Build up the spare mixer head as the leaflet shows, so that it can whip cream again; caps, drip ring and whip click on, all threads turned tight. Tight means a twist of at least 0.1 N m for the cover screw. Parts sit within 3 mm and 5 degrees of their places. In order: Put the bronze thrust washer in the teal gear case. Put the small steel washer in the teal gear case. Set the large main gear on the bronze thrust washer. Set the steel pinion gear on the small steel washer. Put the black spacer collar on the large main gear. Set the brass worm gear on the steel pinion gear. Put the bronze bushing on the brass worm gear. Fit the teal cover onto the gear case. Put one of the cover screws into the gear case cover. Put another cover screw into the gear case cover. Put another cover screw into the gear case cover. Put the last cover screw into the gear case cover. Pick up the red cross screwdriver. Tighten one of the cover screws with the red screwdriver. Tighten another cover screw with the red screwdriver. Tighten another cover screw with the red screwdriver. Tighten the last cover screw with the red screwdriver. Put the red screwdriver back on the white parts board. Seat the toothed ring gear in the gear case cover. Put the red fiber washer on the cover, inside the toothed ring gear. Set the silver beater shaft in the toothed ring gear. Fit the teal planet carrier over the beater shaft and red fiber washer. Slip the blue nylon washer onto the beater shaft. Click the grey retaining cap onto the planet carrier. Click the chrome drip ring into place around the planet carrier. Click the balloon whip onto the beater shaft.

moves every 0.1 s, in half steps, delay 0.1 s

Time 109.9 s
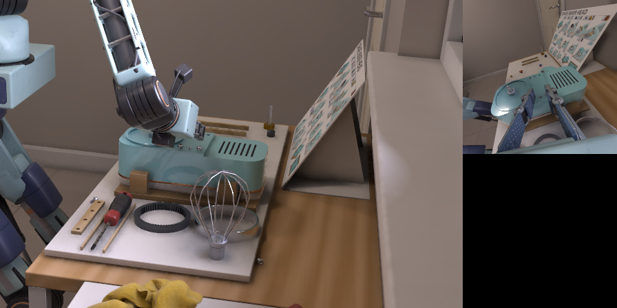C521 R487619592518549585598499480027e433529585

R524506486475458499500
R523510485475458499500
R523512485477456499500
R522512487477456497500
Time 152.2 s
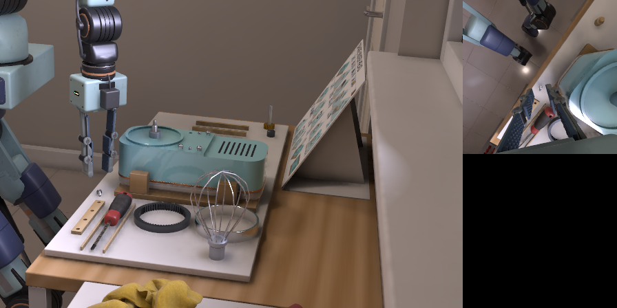C521 R442643599499600500579500562032e422491621

R499526504498546500500
R500516502498526500500
R500506500500510500500
R500502500
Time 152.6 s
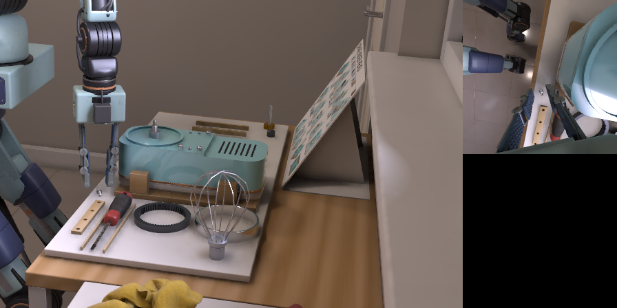C521 R441649600499600500595501530032e427495620

hold
hold
R500502502500504498500
R503504505500510498486
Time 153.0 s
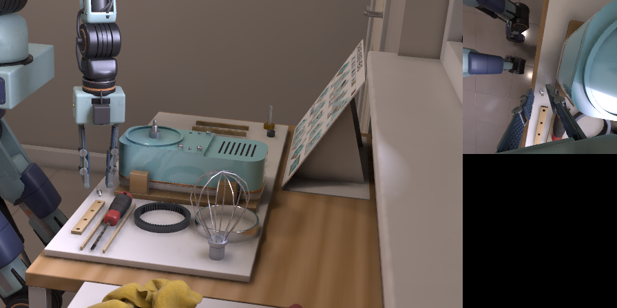C521 R441649600499600500596501529032e428496619

R503508505500508500500
R501512504500504500500
R500514500500502500500
R500514500
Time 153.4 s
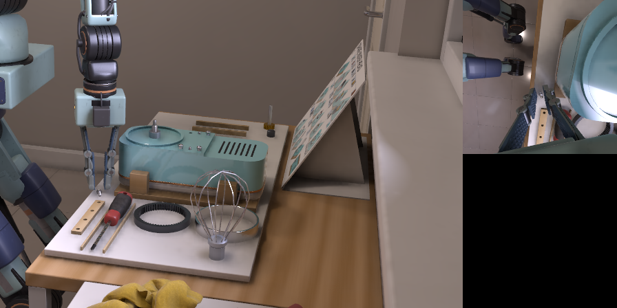C521 R442651601500600500597500524018e429497618

R500510500
hold
hold
R500500500500500500482
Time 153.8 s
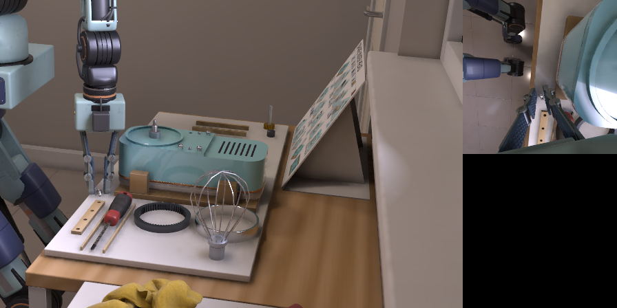C521 R442653601500600500597500523018e430498616

hold
hold
hold
hold
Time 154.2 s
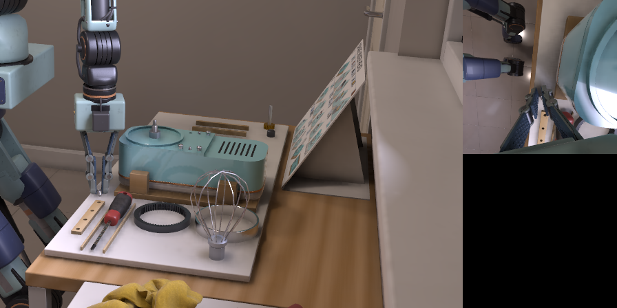C521 R442653601500600500597500523010e430498616

hold
hold
hold
R502478502502498500500
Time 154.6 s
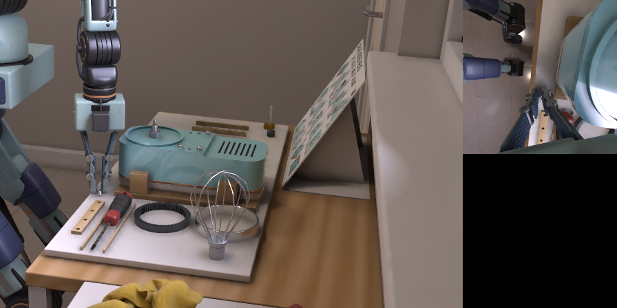C521 R442653601500600500597500523009e430498616

R505452503502494502500
R510430506507482503500
R514416509512470506500
R517404511516460507500
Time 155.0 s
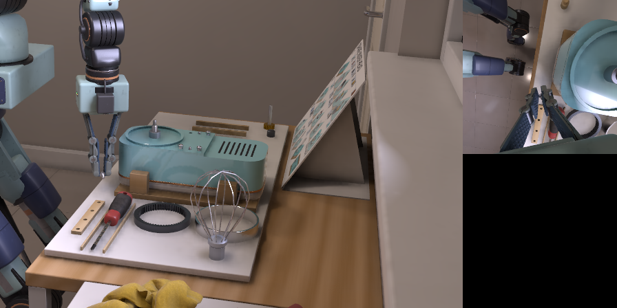C521 R443641602499600504595500533009e424492624

R520402514516454509500
R522426516517450513500
R527452519518444516500
R529472520519440518500
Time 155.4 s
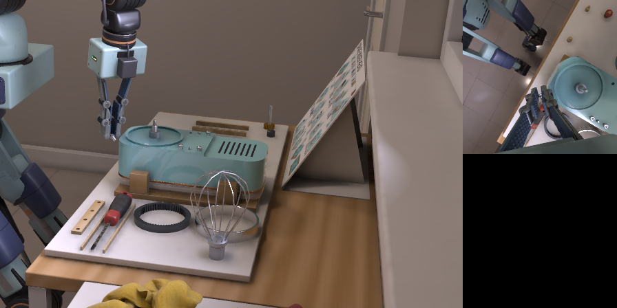C521 R447623605488598513577501564009e415486631

R528480522519440518500
R525482521515440521500
R522484517509442523500
R522486517505444521500
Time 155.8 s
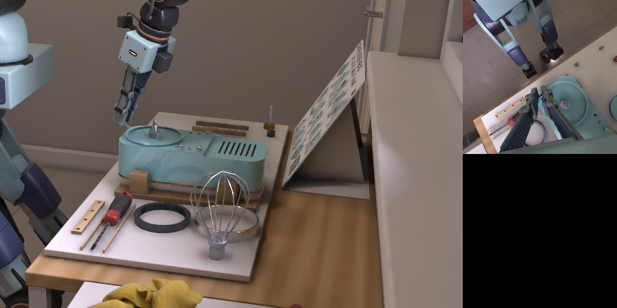C521 R453618609467593514541501591009e423490630

R522486516505444521500
R522486514503444524500
R520486514503444524500
R522486516503444522500
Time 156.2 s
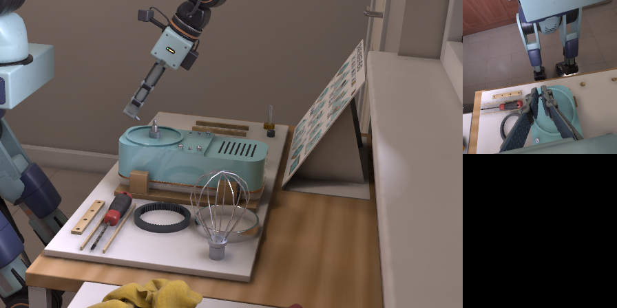C521 R458614612448586498499502600009e432495634

R524488517501446520500
R524494517497448521500
R522498516492448520500
R522500514491450516500
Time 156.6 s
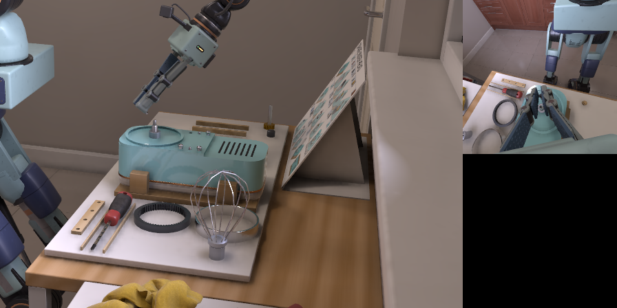C521 R463612616441576474459500591009e440500640

R521500512489450517500
R521500512487452515500
R523502513487452513500
R521502512486452511500
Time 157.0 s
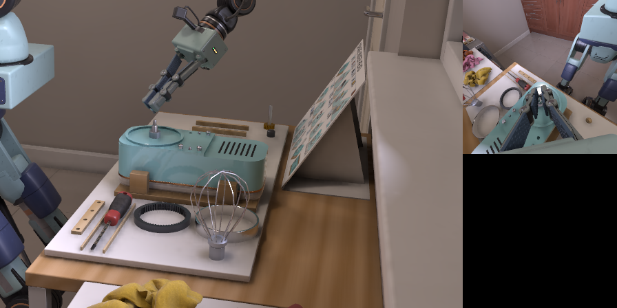C521 R468612619447565446429500570009e444504650

R521504512486454511500
R523510513483454508500
R524516515483456506500
R522516514482456502500
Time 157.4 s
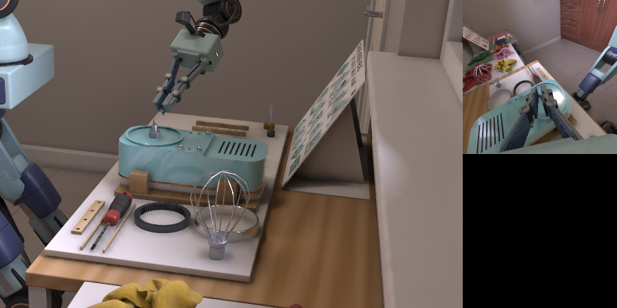C521 R473614622466554423409501541009e445507660

R519516510484456500500
R518516508484456500500
R521518510482456502500
R521518512482456502500
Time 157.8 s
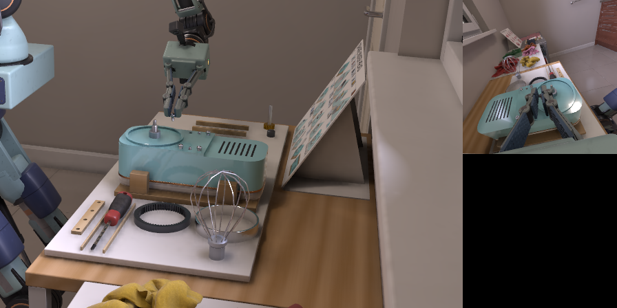C521 R478617624494543410400504508009e445510671

R522518514482456500500
R519518512484458500500
R519518512484460502500
R514514509488470501500
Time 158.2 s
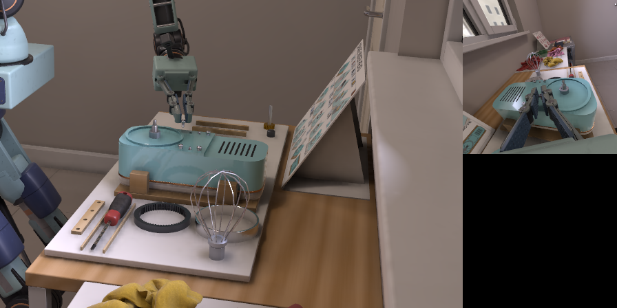C521 R482622627524530408403502475009e444516682

R510508506492480500500
hold
R502502502500496500500
hold
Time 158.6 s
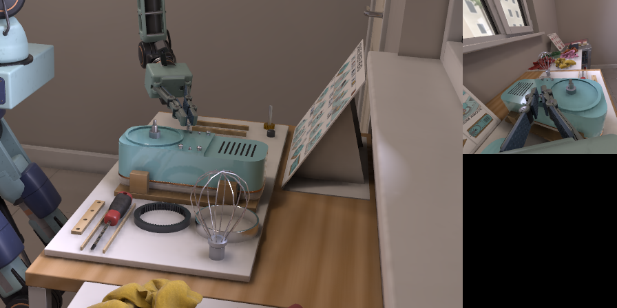C521 R484623628536525410407500463009e444521687

R500500500
hold
R502502500
R506506501
R507508503
